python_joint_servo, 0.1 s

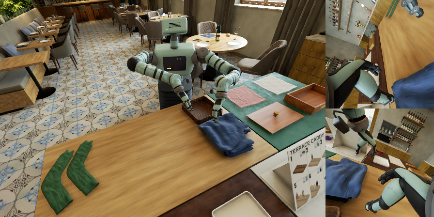R joints 106 35 -94 98 66 -54 121, 535 92 204, 3 40 -91, 98 16 10, 61, tips 13 3 105, 18 76 105, 3 76 105. L joints 69 54 -42 83 81 -77 20, 658 248 211, 20 24 -95, -82 57 -3, 62, tips 12 -2 104, 18 -76 105, 3 -76 105. Torso joints 244. Base. Camera 1370 -6 853, -78 -8 -62, -5 100 -6
right.servo_j([1.855, 0.612, -1.637, 1.708, 1.153, -0.934, 2.105])
right.gripper.move(0.061)
right.move_thumb(0.013, 0.003, 0.105)
right.move_index(0.018, 0.076, 0.105)
right.move_middle(0.003, 0.076, 0.105)
left.servo_j([1.201, 0.943, -0.742, 1.440, 1.408, -1.351, 0.344])
left.gripper.move(0.062)
left.move_thumb(0.012, -0.002, 0.104)
left.move_index(0.018, -0.076, 0.105)
left.move_middle(0.003, -0.076, 0.105)
torso.move(0.244)
base.move(0.000, 0.000, 0.000)

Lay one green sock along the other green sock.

right.servo_j([1.878, 0.637, -1.642, 1.748, 1.178, -0.954, 2.086])
right.move_index(0.018, 0.077, 0.105)
left.servo_j([1.202, 0.965, -0.727, 1.459, 1.446, -1.367, 0.364])
